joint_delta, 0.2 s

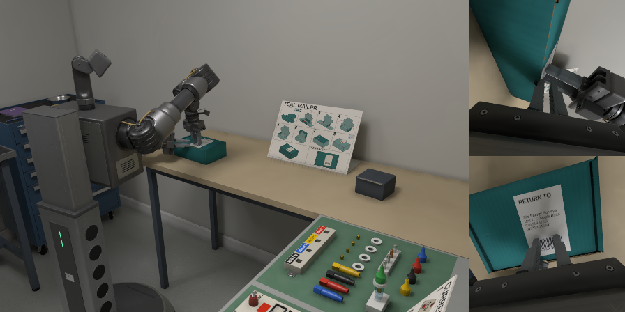R joints 117 11 -122 93 -63 16 2, 583 -131 940, 15 -3 -99, -21 -98 0, 24. L joints 79 13 -118 114 39 -56 -20, 541 -101 943, 73 -66 -17, 17 -7 98, 11. Torso joints 661. Base. Camera -992 -1232 1607, 81 46 -37, 48 -88 -3

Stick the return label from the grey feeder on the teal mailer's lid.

R508504510525493502518500 L511501503508484489516501 T499 B500500500
